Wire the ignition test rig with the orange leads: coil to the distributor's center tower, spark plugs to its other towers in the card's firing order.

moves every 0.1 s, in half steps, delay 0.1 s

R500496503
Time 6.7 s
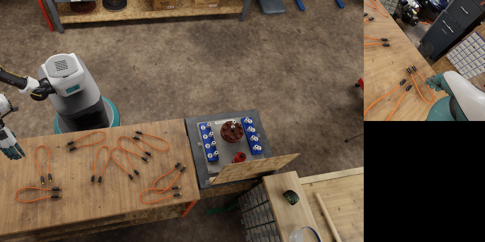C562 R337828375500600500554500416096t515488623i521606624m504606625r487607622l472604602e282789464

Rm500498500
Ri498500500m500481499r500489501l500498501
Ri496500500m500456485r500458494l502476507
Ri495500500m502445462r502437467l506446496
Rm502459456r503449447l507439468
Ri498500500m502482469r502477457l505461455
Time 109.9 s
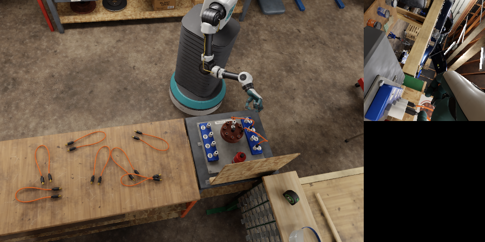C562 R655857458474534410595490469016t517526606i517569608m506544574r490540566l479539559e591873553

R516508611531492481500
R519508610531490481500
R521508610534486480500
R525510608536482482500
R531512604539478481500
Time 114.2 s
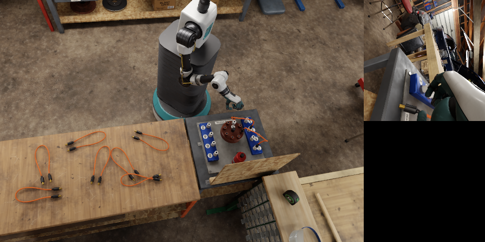C562 R628865460514582444596475487016t517526606i517569608m506544574r490540566l479539559e555881530

hold
R504506495498498506500
R508518486496496512500
R509530477497496515500
R510534475497496515500
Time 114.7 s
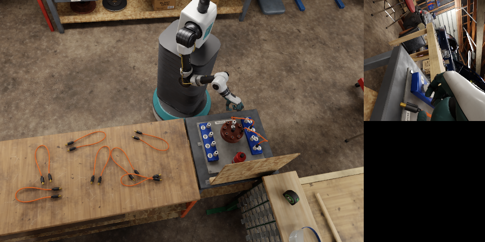C562 R629867459511582444597479488016t517526606i517569608m506544574r490540566l479539559e556881529

R508530479496496512500
R505522484
R502516487
R500516490
R500512493
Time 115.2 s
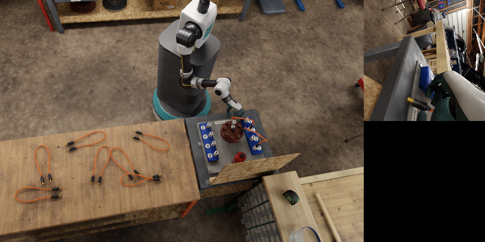C562 R631875453506581442599487491016t517526606i517569608m506544574r490540566l479539559e555880526

R500510493
hold
hold
hold
hold
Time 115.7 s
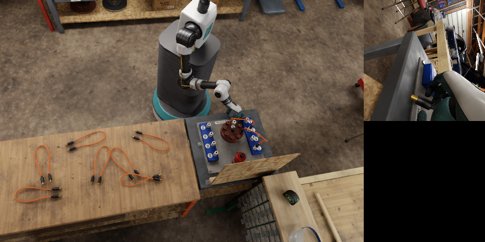C562 R631878451506581442599486491016t517526606i517569608m506544574r490540566l479539559e554880524

hold
hold
R499496504
hold
hold
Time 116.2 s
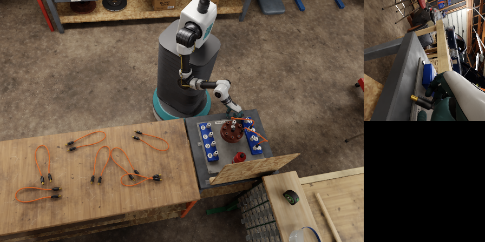C562 R631878451506581442599486491016t517526606i517569608m506544574r490540566l479539559e554880525

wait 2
Rt500504500i500495500
R499494504
Ri501495500
Rt501502500i501495500
Ri501495500
